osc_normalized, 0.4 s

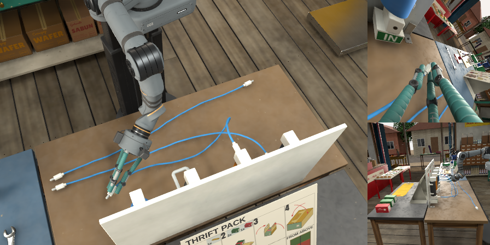R 523 -394 77, 42 -79 -45, 23 -39 89, 21. Base. Camera 987 -415 1201, -42 28 -86, 53 85 1

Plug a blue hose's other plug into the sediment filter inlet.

[0.050, 0.134, 0.068, 0.007, 0.013, 0.439, 1.00, 0.000, 0.000, 0.000]
